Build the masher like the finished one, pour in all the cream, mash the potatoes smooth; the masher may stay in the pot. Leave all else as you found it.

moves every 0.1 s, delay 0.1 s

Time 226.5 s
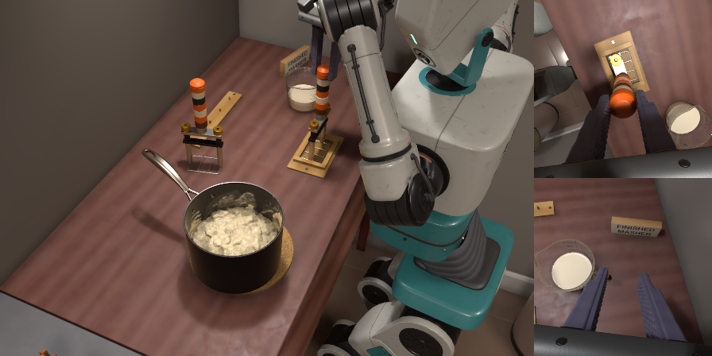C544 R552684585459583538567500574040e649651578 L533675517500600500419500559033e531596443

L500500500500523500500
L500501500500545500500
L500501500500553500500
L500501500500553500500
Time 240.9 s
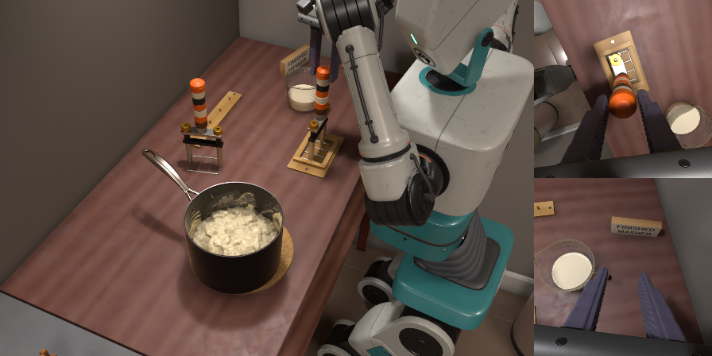C544 R552684585459583538567500574040e649651578 L533676517500600500419500558033e530596443

hold
hold
hold
hold
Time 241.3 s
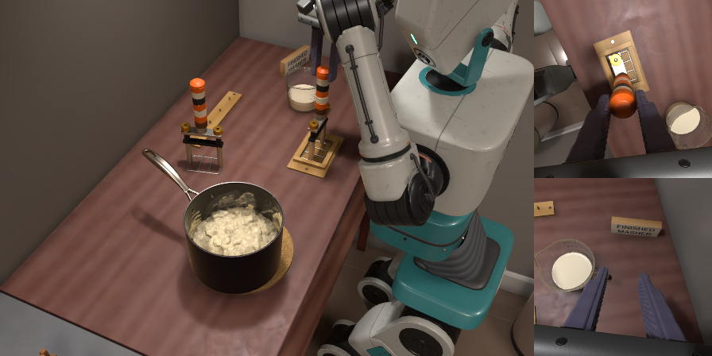C544 R552684585459583538567500574040e649651578 L533676517500600500419500558033e530596443

L500500500500523500500
L500500500500545500500
L500500500500553500500
L500500500500553500500
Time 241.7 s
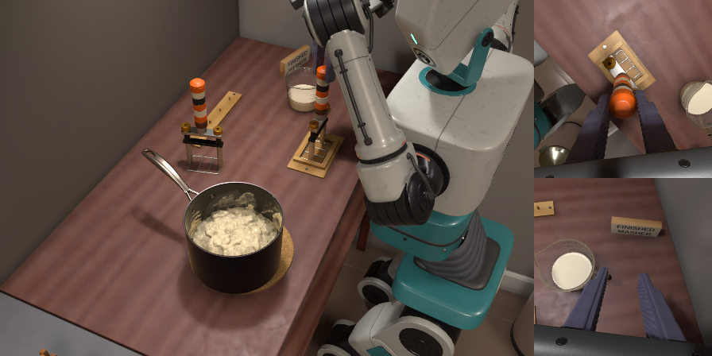C544 R552684585459583538567500574040e649651578 L533676517500600500451500587033e526598443

L500500500500554500500
L500500500500554500500
L500500500500554500500
L500500500500553500500
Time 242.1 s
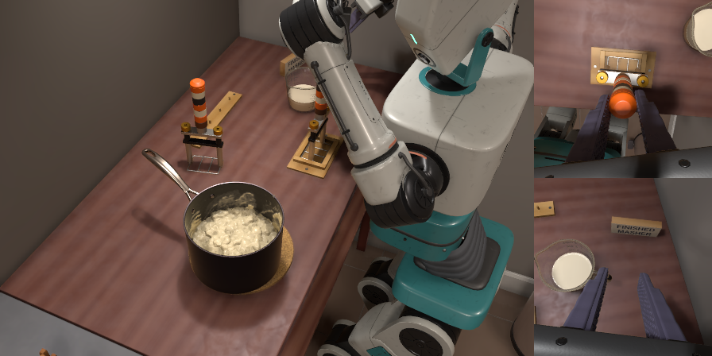C544 R552684585459583538567500574040e649651578 L533676517500600500529500596033e517604444

L500500500500553500500
L500500500500554501500
L500500500500554500500e490511503
L500500500500553500500
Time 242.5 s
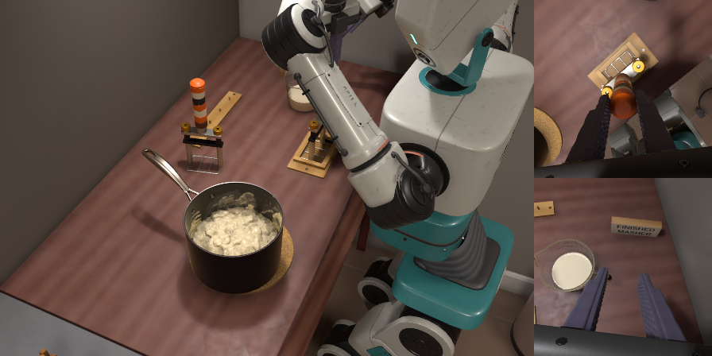C544 R552684585459583538567500574040e649651578 L533676517500600500589500545033e511610445

L500500500500553500500
L500500500500554500500
L500501500501554500500
L500501500501554500500
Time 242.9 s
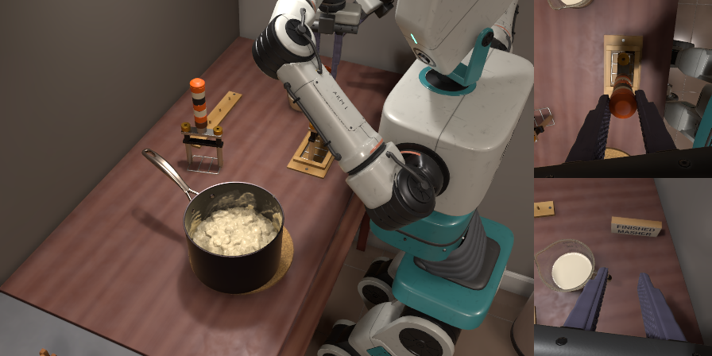C544 R552684585459583538567500574040e649650578 L533676517500600500594500467033e507615447

L500500501500554500500
L500501501500554500500e496510504
L500501500501553500500
L500501500501553500500
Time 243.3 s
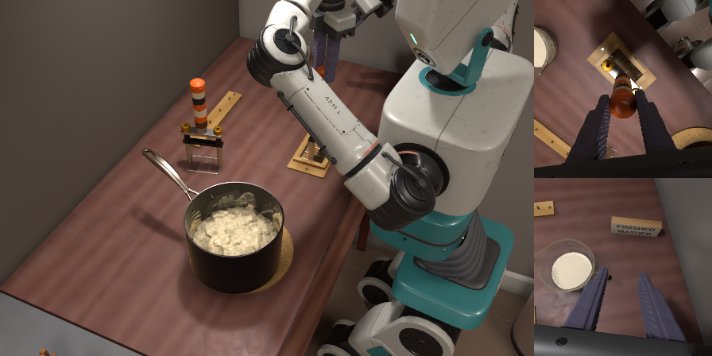C544 R552684585459583538567500574040e649651578 L533676517500600499541499409033e504621449

L500501500501554500500
L500501501501554500500
L500501500501554500500e497507503
L501501500500554500500e500499499
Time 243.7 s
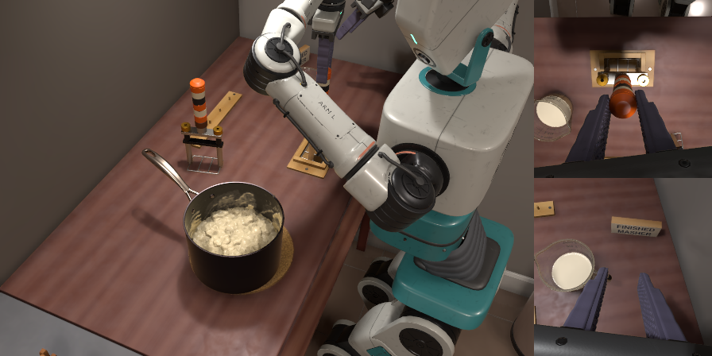C544 R552684585459583538567500574040e649651578 L533676517500600500463500407033e502626451

L501501500500554500500
L501501500500554500500e500498498
L500501500500555500500
L500501500500552500500e498504501
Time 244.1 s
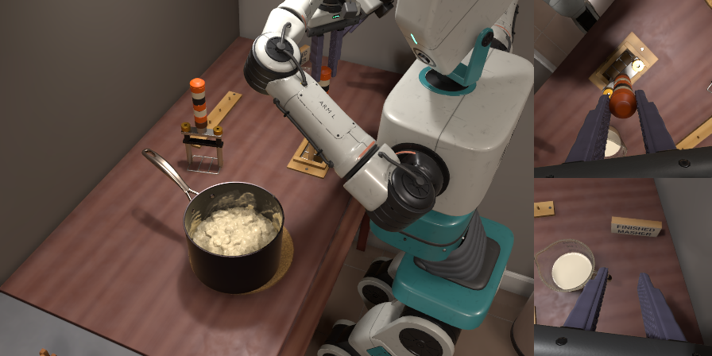C544 R552684585459583538567500574040e649650578 L533676517500600500408499461033e502625451

L500501500500533500500
L500501500500513500500
hold
hold
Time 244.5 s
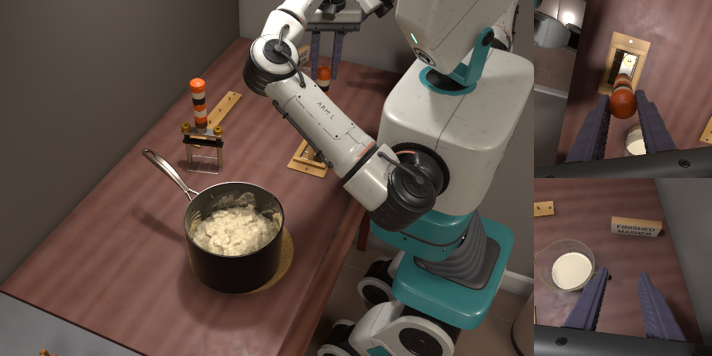C544 R552684585459583538567500574040e649650578 L533676517500600500400500499033e501627451

L500500500500500500511
hold
hold
hold
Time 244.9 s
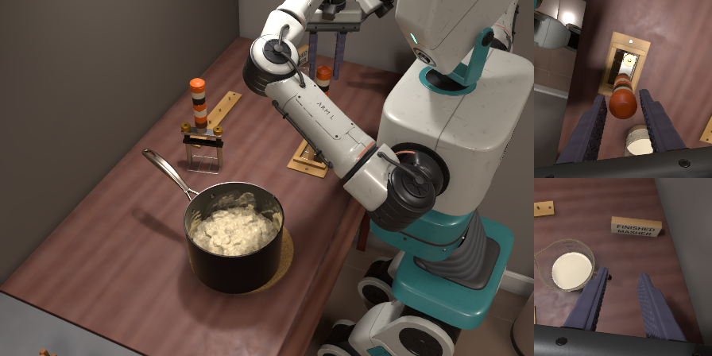C544 R552684585459583538567500574040e649650578 L533676517500600500400500500043e501627451

hold
hold
R500498500 L500498500
R500492500e501492500 L500492500e500492500
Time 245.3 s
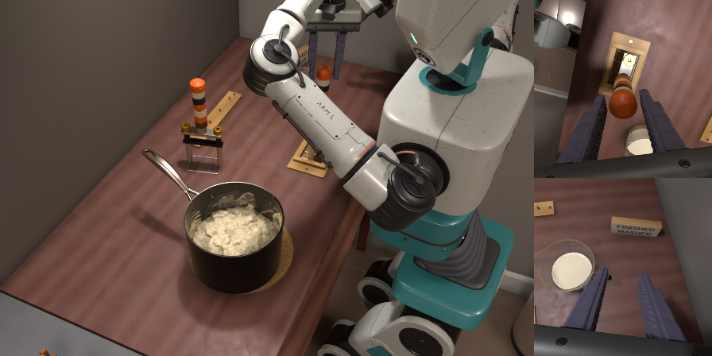C544 R552684585459583538567500574040e649650578 L533676517500600500400500500043e501627451

R500483500e501483499 L500483500e500483500
R500477500e500478500 L500477500e501478500
R500475500e500478500 L500476500e501478500
R500477500e500479500 L500477500e501478500
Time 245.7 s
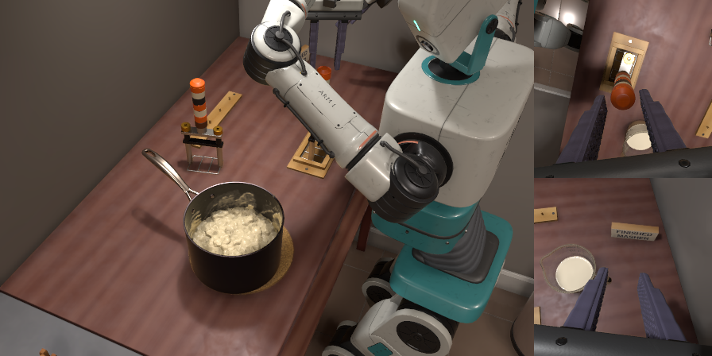C544 R552676585459583538567500574040e649644578 L533668517500600500400500500043e502621451

R500479500e500480500 L500479500e500479500
R500482500e501481500 L500482500e499481500
R500488500e502484500 L500488500e498485500
hold
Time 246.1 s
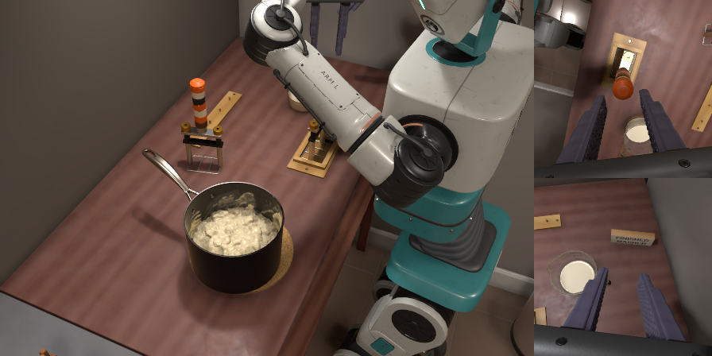C544 R552667585459583538567500574040e649635578 L533659517500600500400500500043e502611451

hold
hold
hold
hold
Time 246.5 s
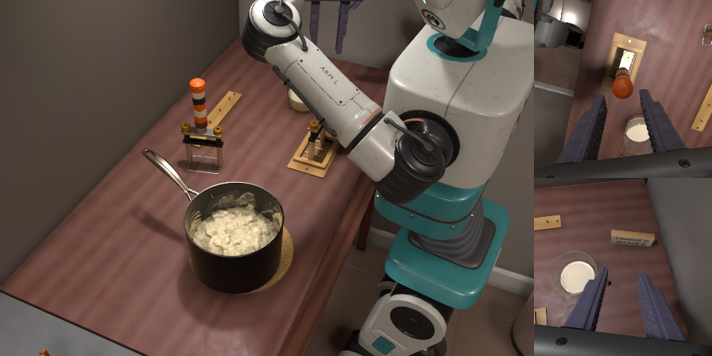C544 R552667585459583538567500574040e649633578 L533659517500600500400500500043e501610451

B500500502
B499500509
L500500500 B497500520
B495500532
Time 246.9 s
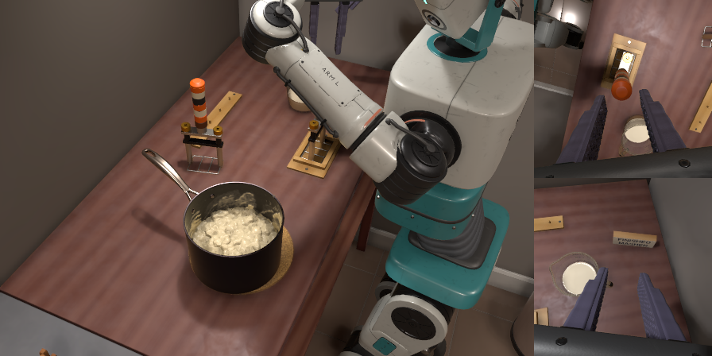C544 R550667584458583537566500575040e648633578 L532659516500600500400500498043e501610450

R499499499 B494500543
L499500499 B493500553
R499500500 B492499561
R499500499 B491499568
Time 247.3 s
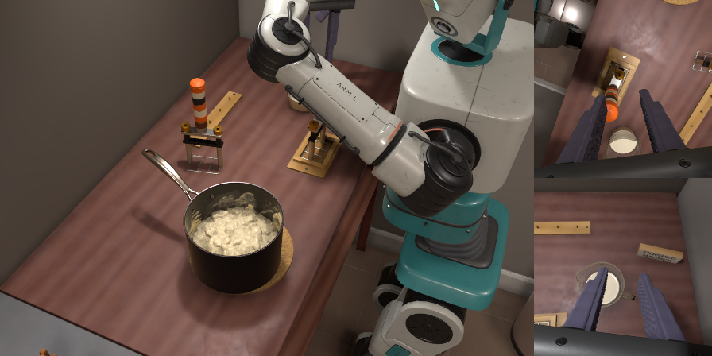C544 R534667574453583531555500584040e634633582 L526659505500600500401500484043e504610437

B490499573
B490500576
R500500500 B489499577
B489499577
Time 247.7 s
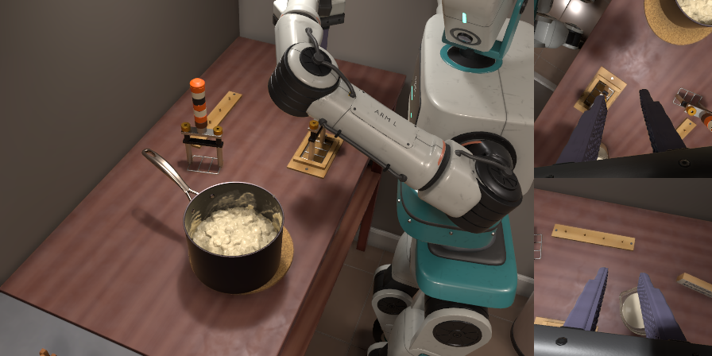C544 R511667555448583520535500594040e607633585 L519659486500600500407500462043e513610415

B490499574
B491500570
B492500564
B493500556
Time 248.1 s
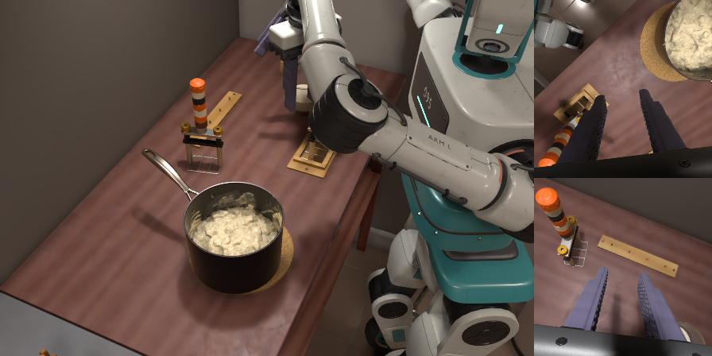C544 R494667532445583508513500599040e580633582 L517659466500600500418500443043e526610395

B494499546
B495499536
R500500501 L500500501 B496500525
R501500501 B498500513
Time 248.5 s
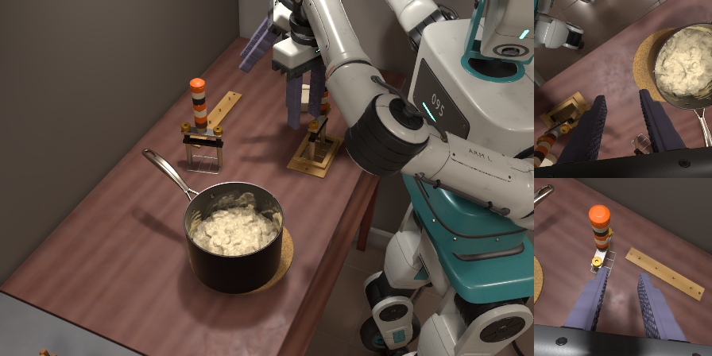C544 R486667517444583501500500600040e564633577 L518659454500600500426500433043e538610385

R501500502 L500500501
R500500502
L500500501
hold
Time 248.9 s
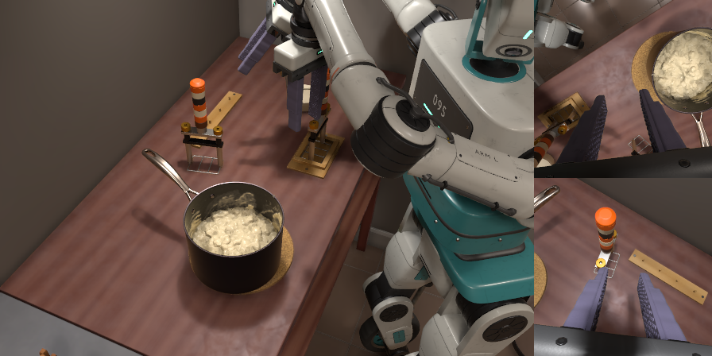C544 R486667516444583500499500600040e562633577 L518659453500600500427500432043e539610383

hold
hold
hold
R505504506500498499500 L500500496502494499500
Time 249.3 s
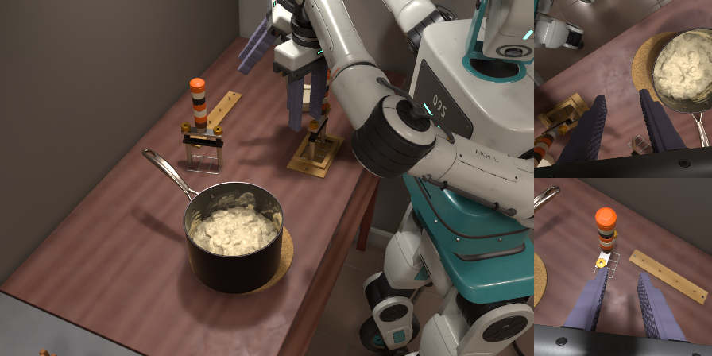C544 R486667516444583500499500600040e562633577 L518659453500600500427500432043e539610383

R511508513501496498500 L500500492504487498500
R518512522502494496500 L501501488506479497500
R524516529502492495500 L501501484509473496500
R529520535502490494500 L500501480511468496500
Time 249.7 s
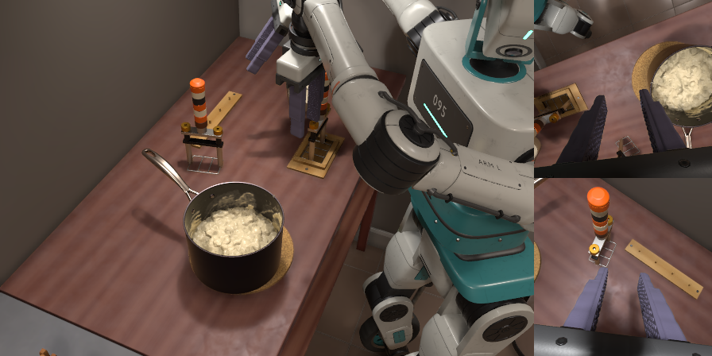C544 R492671523448585497492498600040e568640579 L518659449502600507445507417043e539611377

R531522537502489494500 L499501478511464495500
R531523538503489493500e537542496 L499500478511463495500e514505455
R531523538503490493500 L499500478511463495500e518504455
R532522538503489493500e537523493 L498500477511463495500e521505456
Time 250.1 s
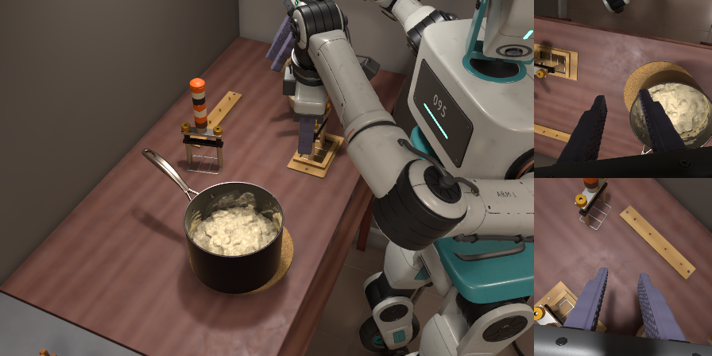C544 R505681539456590492475497597040e585659580 L518659440499597525496525403043e543614358

R532522539503489493500e543507494 L498501477512463494500e523507458
R532522539503489493500e543496494 L498500476512463495500
R531522539504489493500e541491494 L497500476511464495500
R531522539504489493500e537487494 L496500476511464495500
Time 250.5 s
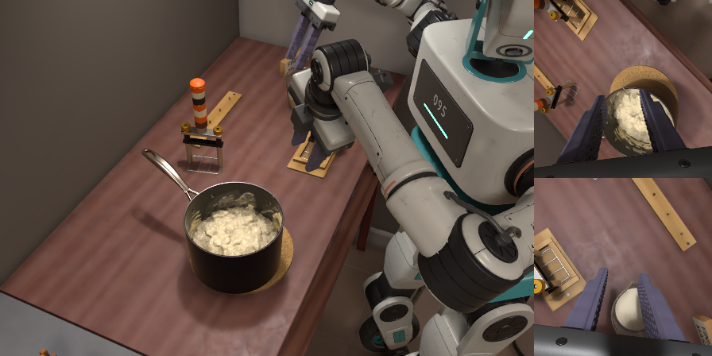C544 R519690555467594488459497591040e603665576 L517660430488591539549540422043e553616339

R531521539503490494500e531488493 L496501476511463494500
R532521539503490494500e524490493 L497500475512463494500
R531521538503489493500e522488494 L497500474512463495500
R529520536503489494500e517488495 L496501473511463495500
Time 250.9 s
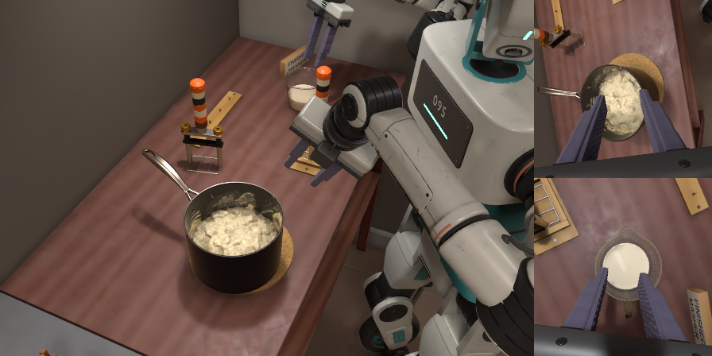C544 R533700572478597488445498583040e617660573 L515660419472585544584544468043e566618326

R526518533503491495500e511492496 L496501473511463495500
R520514525502493496500e505496498 L496501473511463495500
R513509516502496497500e503498499 L496500473511463495500
R507504507501498498500 L497501472511463495500
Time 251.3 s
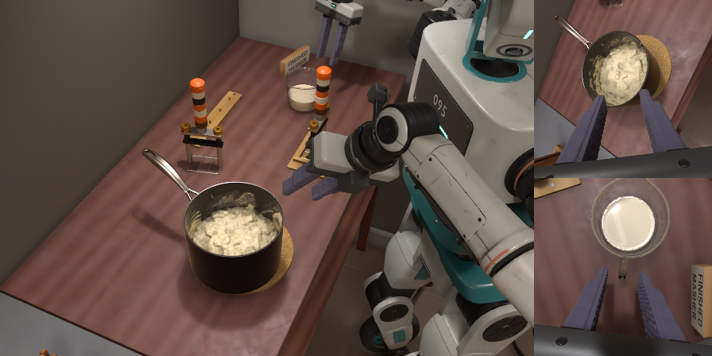C544 R543707585486598488435500576040e622657571 L513660407455581537589538525043e579619318

R502501502 L498501471512463495500
L498501471512463495500
L498502471512463494500
L498502471511463495500
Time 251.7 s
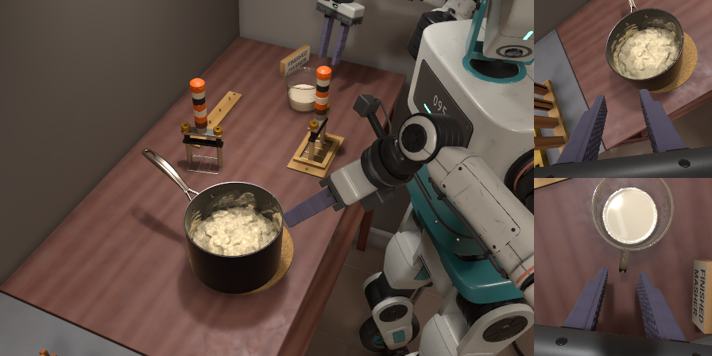C544 R544707586487598488434500575040e623657571 L512661395444580523563523574043e586620315

L499502471511463495500e504495500
L500502473511466495500e504493501
L500501476509470496500
L500501482506477497500
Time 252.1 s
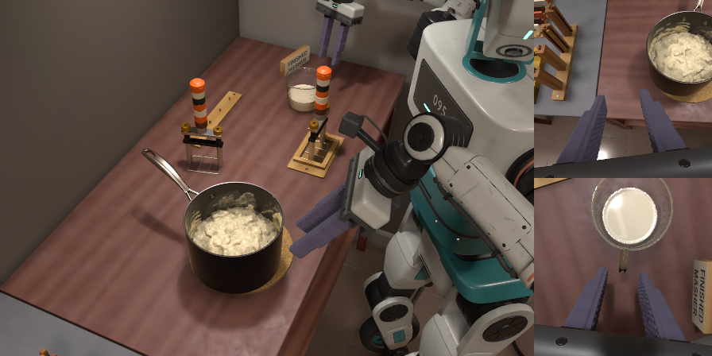C544 R544707586487598488434500575040e623656571 L512661382442581506518506598043e589619315

L500501489504485498500
L500501495502492499500
hold
L500500500
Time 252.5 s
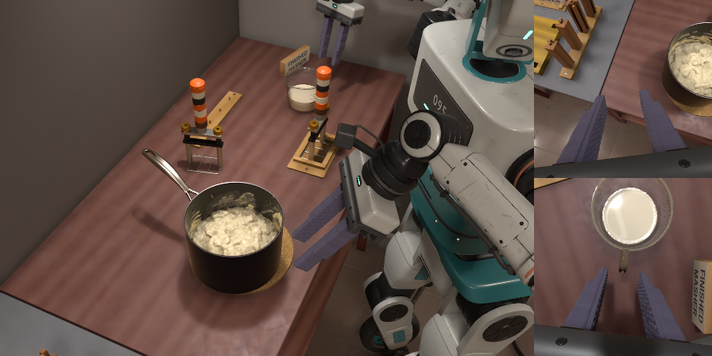C544 R544707586487598488434500575040e623656571 L512662378444583499498500600043e588618315

hold
R500501500
R499506499
R498514498500501500500
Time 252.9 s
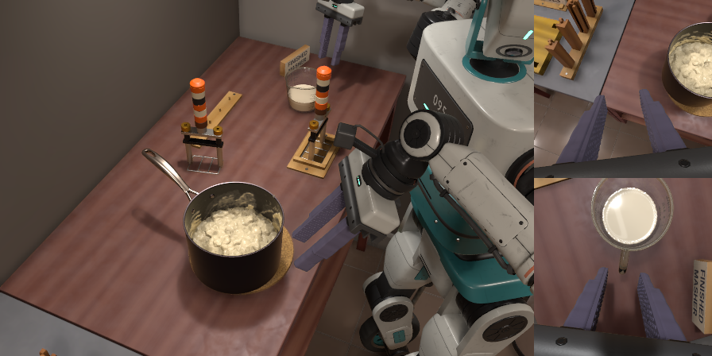C544 R544708586487598488434500575040e623656571 L512662378444583499498500600043e588618315

R497523497e502506498
R497530495500501500500e500508498
R496533495e501507498
R496532496e499505499
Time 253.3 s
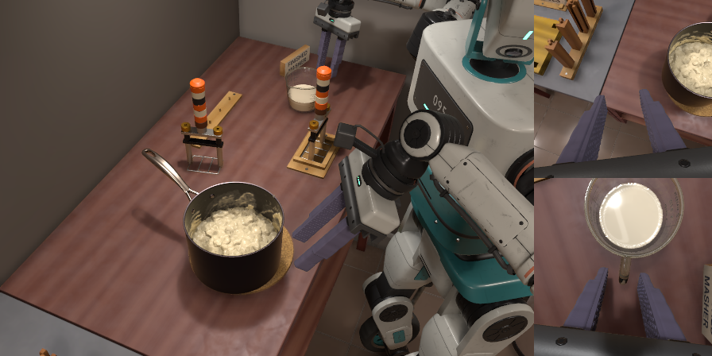C544 R542719584487599488435500576040e623659571 L512662378444583499498500600043e588618315

R497525498e499506499
R498516499
R499508499
hold
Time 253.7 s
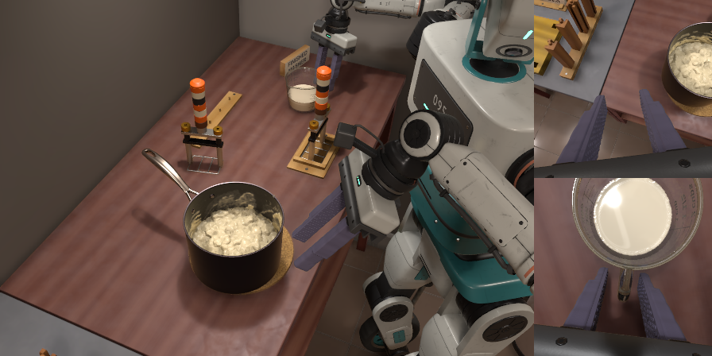C544 R541728583487598489435500576040e622661571 L512662378444583499498500600043e588618315

hold
R500499500501500500460
hold
hold
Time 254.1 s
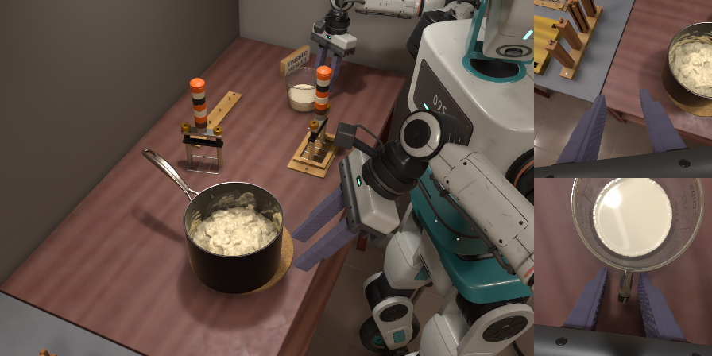C544 R541728583487599489435500576040e622661571 L512662378444583499498500600043e588618315

hold
hold
hold
hold
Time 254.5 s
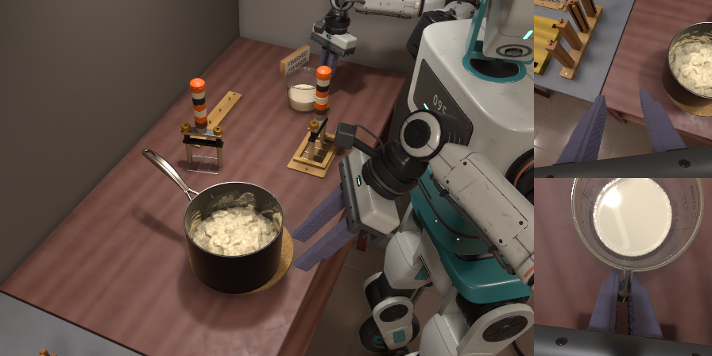C544 R541728583487599489435500576011e622661571 L512662378444583499498500600043e588618315

hold
hold
hold
R500496499
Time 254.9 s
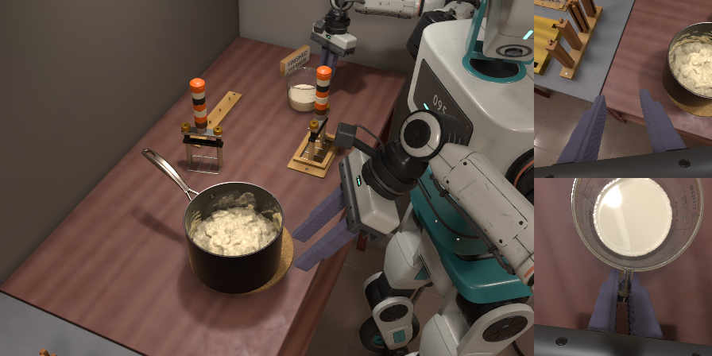C544 R541728583487599489435500576012e622661571 L512662378444583499498500600043e588618315

R499492498
R495485495499498501500
R491479491499497502500
R487474485499495501500e491498505
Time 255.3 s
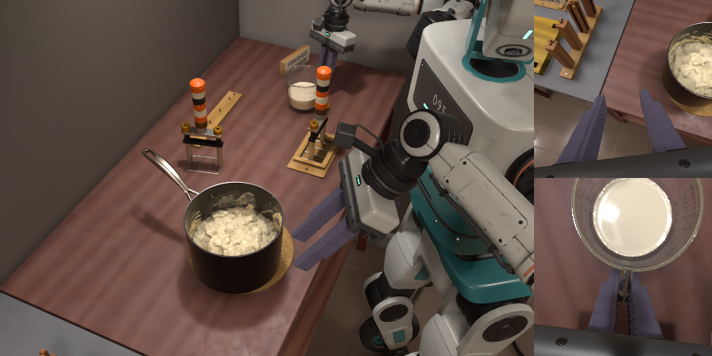C544 R540724582488599490434500575012e622659571 L512662378444583499498500600043e588618315

R483473479499492501500
R478473474499490501500
R477474470498488501500
R475475467498487501500e473497510
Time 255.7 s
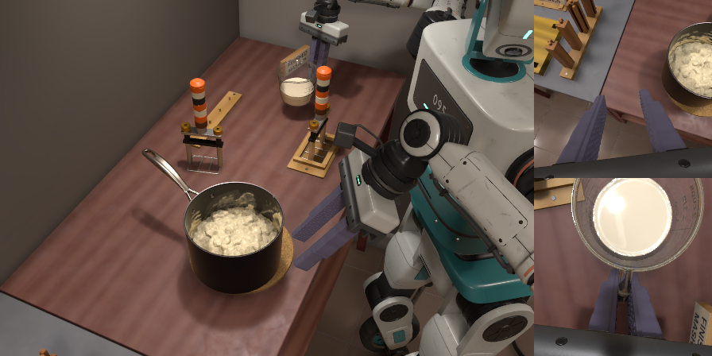C544 R532714572490599489425500566012e615657575 L512662378444583499498501600043e588618315

R474477466499487501500
R474477466499486501500
R475477466498485501500
R475477465498484501500
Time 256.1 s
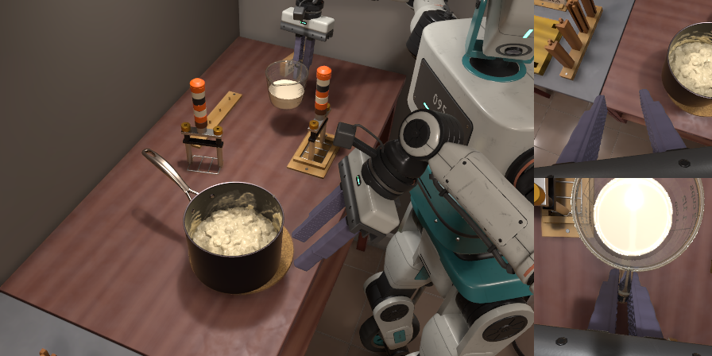C544 R521704558493599486412500548012e601653579 L512662378444583499498501600043e588618315

R475478465498484501500
R476478465498483501500
R477478465499482501500
R477478464499482501500
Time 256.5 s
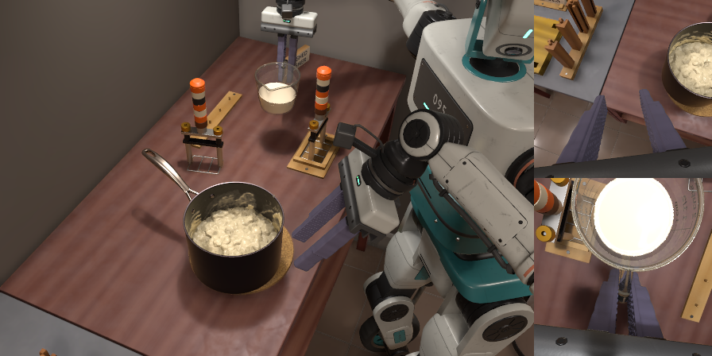C544 R511695543497599485403501525012e583647581 L512662378444583498498501600043e588618315

R477478463498482501500
R477479463498481501500
R477479463498481501500
R478480463498480500500
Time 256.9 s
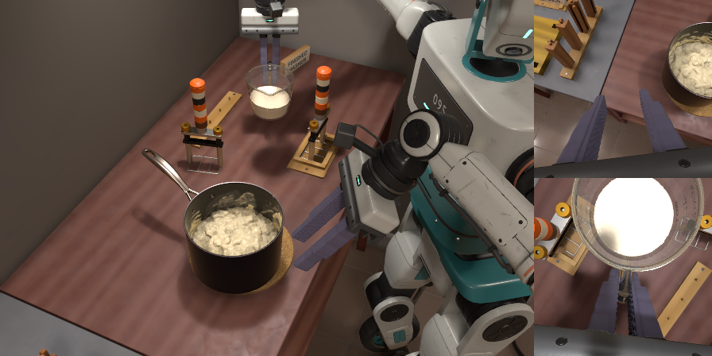C544 R500686527501599484400500496012e563640578 L512662378444583498498501600043e588618315

R478481463498480500500
R478483462499480500500e464481477
R478484461499480501500
R478484461499479501500
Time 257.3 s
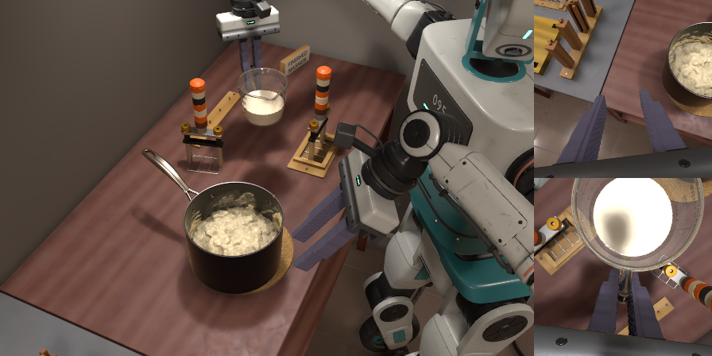C544 R491679511506599486406501466012e545632568 L512662378444583498498501600043e588618315

R478486461500479501500
R477489462501480502500
R476491461502481503500
R476492461503481503500
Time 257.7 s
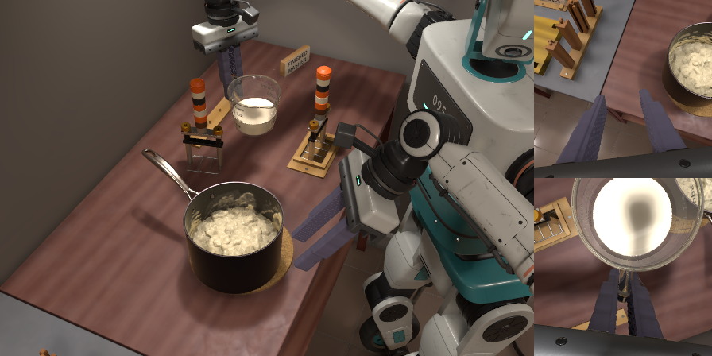C544 R480674494508599491421501438012e530625553 L512662378444583498498501600043e588618315

R475494461503482504500
R475495462503482505500e481490457
R474497462503483505500e484491456
R474498461503484506500
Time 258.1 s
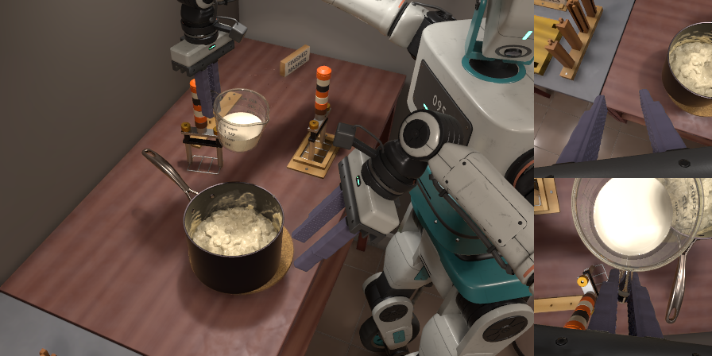C544 R469673477503600499442501419012e519621534 L512662378444583498498501600043e588618315

R473499461503484506500
R473500462503484507500
R472501462502485508500
R472502462502486508500
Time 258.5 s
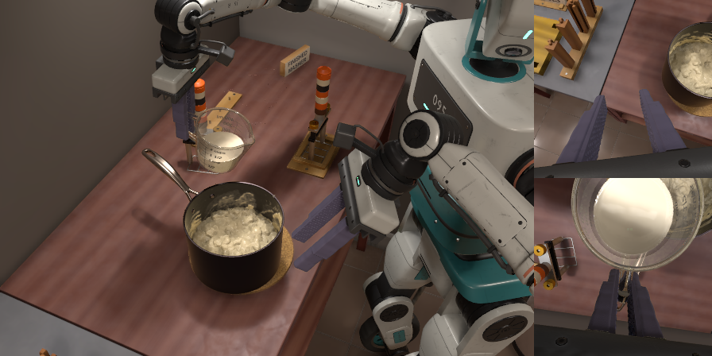C544 R457673460492600504463501407012e513619513 L512662378444583498498501600043e588618315

R472503462502487508500
R473503464501488509500
R475502467501489509500
R477502471501490508500
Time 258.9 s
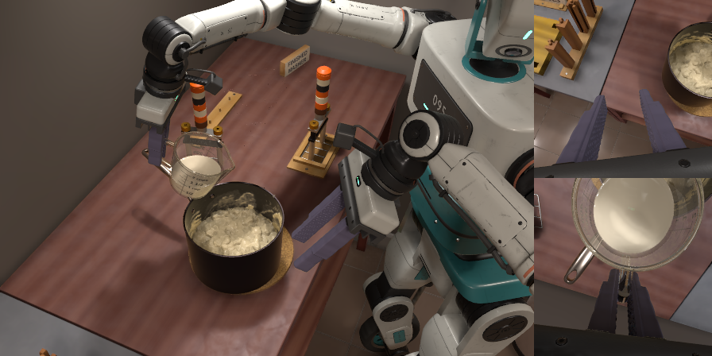C544 R445675444477597505482501402012e513621495 L512662378444583499498501600043e588618315

R480502475500492507500
R488500486500496504500
R496499497
R500498502
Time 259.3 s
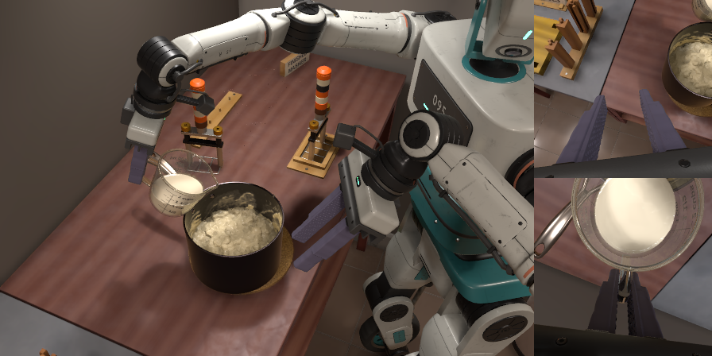C544 R438676434468595503491501400012e515624482 L512662378444583499498500600043e588618315

hold
hold
R502498501500500498500
hold
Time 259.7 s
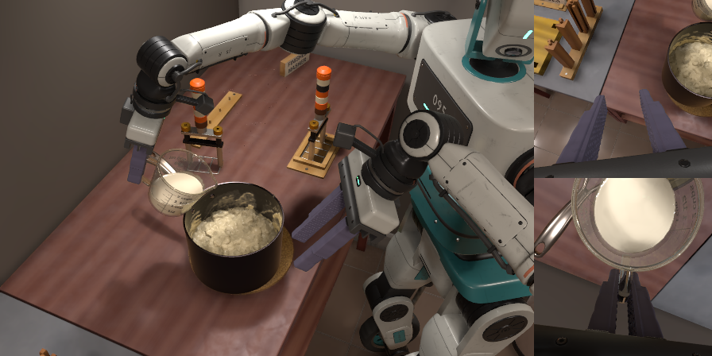C544 R438676435468595503491500400012e515624482 L512662378444583499498500600043e588618315

hold
hold
hold
hold
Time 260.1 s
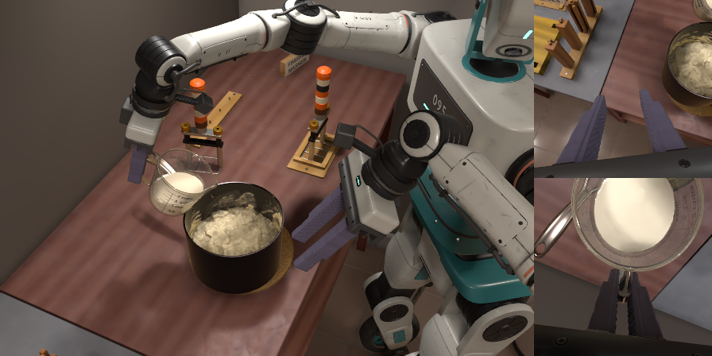C544 R438676435469595503491501400012e515624481 L512662378444583499498500600043e588618315

R504493499500500505500
R507488499501500511500
R511487500501500513500
R512488499501499512500
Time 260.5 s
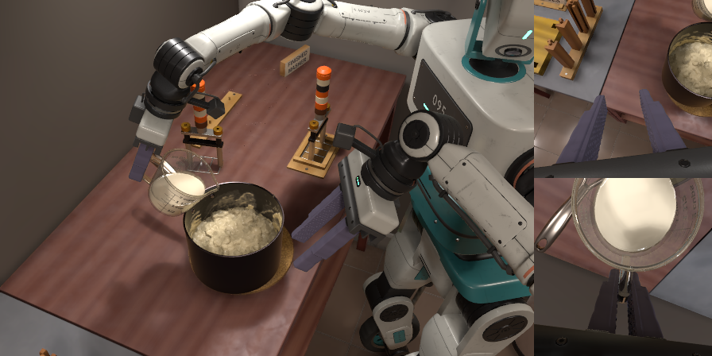C544 R439674435457590504491501400012e514621489 L512662378444583499498500600043e588618315

R511490498501499509500
R509492498501500507500
R507493499500500507500
R506494499500499507500
